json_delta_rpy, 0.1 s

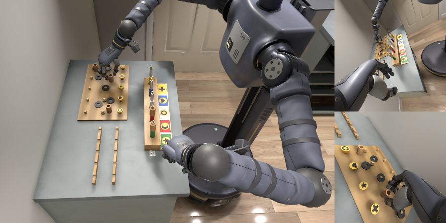R 586 -174 39, 0 0 -100, 93 37 0, 21, tips 15 29 124, 23 65 125, 6 66 125, -10 40 66, -22 40 59. L 415 390 204, 0 0 -100, -21 98 0, 31, tips 15 -24 124, 24 -70 125, 6 -70 125, -10 -40 66, -21 -39 60. Base. Camera 571 695 829, -19 -61 -77, -98 21 8

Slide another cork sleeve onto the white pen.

{"right": {"grip": 0.15, "middle": {"middle_x": 0.0, "middle_y": 1.4, "middle_z": -0.3}}}
